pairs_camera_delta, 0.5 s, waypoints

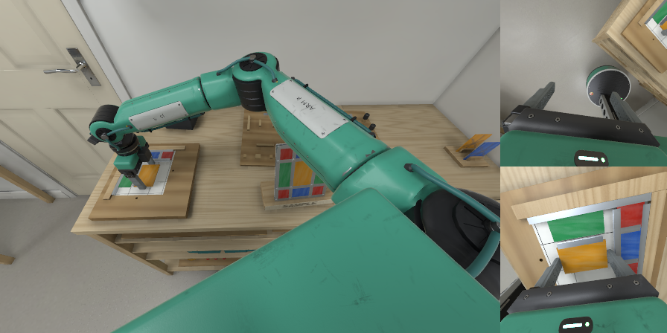R -344 23 634, -1 62 79, -2 -79 62, 89. L -508 148 232, 0 62 79, 88 -37 29, 110. Base. Head -28 52. Camera 549, 0 -62 -79

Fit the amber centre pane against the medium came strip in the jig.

R: position x=-9 y=+1 z=-1 rotation rx=+0.0 ry=-0.1 rz=-0.1 grip=-10 | L: position x=+0 y=+0 z=+0 rotation rx=+0.0 ry=-0.1 rz=+0.0
